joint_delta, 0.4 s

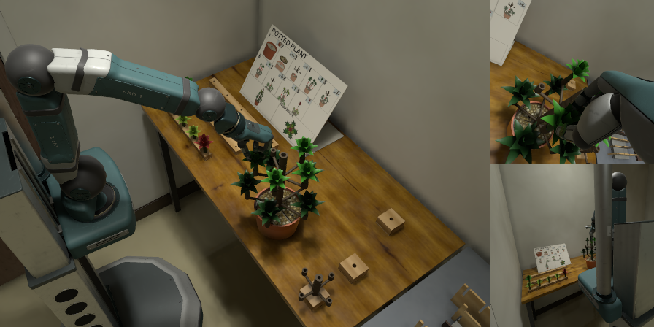R joints 21 -6 124 26 -1, 483 -144 1083, -1 -1 -100, 94 -34 0, 10, tips 16 29 123, 16 64 125, 6 45 63. Torso joints 598. Base. Camera 104 -806 1976, 29 56 -77, 88 -47 0

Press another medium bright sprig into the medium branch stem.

R499499498502500515t500486501i500512500m500499503 B500500500
